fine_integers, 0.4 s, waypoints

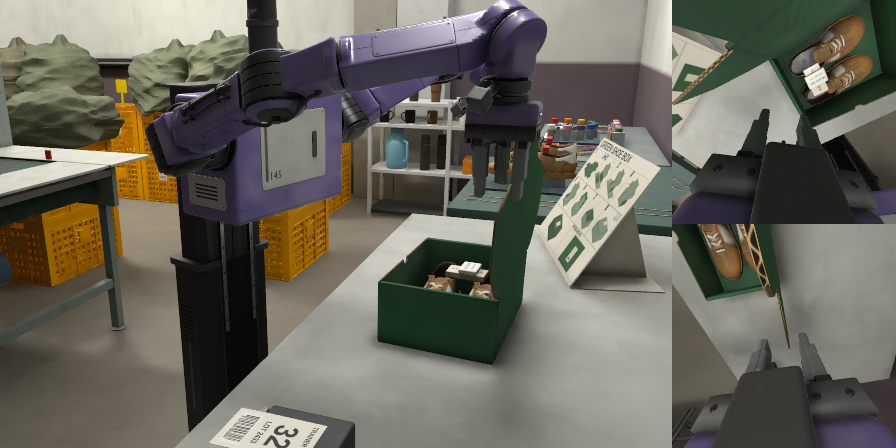R 634 -139 307, 0 0 -100, 98 22 0, 41. L 480 182 248, 4 -1 -100, -47 -88 -1, 41. Base. Camera 982 -963 508, -59 76 -28, 79 61 -1
63389,-13904,30746,-19654,-24480,49,4099,47978,18224,24754,-30449,7551,-671,4054,0,0,0

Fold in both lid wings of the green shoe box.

63380,-13867,30767,-19756,-24416,-29,4099,49230,23291,30206,-27122,15804,-153,4054,-1,0,1
